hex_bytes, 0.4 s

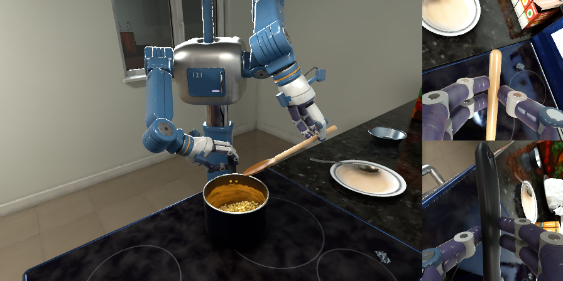R 42 393 681, 79 54 30, 59 -80 -12, 14, tips 0 -17 145, 12 13 146, -12 14 146. L 238 256 560, 49 87 -11, 19 -22 -96, 6, tips 0 13 145, 12 -10 146, -12 -10 147. Camera 501, -2 42 91, 100 4 0

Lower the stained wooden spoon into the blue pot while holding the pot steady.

800800800800800800FFF80080080080080080080080080070098D774648814B02FFF800800800800800800800800800
